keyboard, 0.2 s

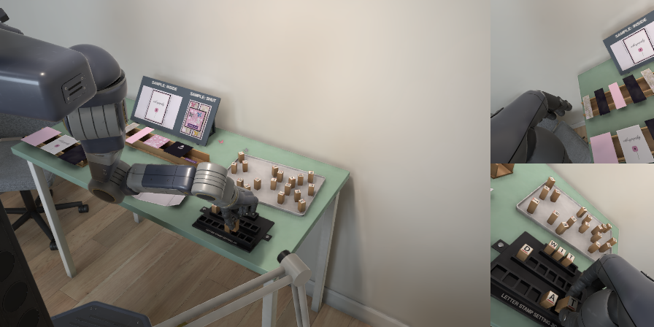R -25 744 809, 0 100 0, 53 0 85, 4, tips 15 32 124, 16 58 125, 6 45 63, -10 42 56, -22 42 51. L -679 480 1219, 0 100 0, -30 0 -95, 96, tips 15 12 123, 21 -106 124, 4 -106 125, -13 -107 122, -28 -104 102. Base. Camera 801, 0 57 82, 100 0 0

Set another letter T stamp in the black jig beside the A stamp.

R> d2 f4 w2 e2 x4
